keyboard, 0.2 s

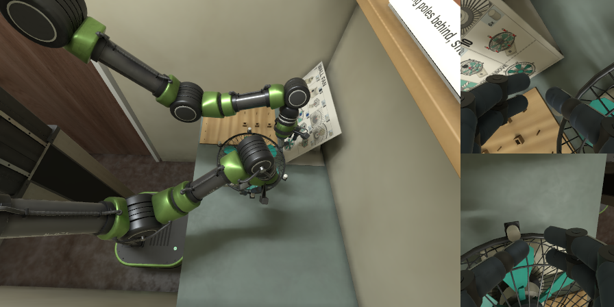R 68 663 250, -28 96 0, -96 -28 -2, 14, tips 0 -16 146, 12 15 146, -12 15 146. L 236 672 462, 36 92 17, -63 37 -69, 14, tips 0 16 145, 12 -15 146, -12 -15 147. Base. Camera 877, 0 86 51, 100 0 0

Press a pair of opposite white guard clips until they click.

L> a26 r5 w20 k3 q14
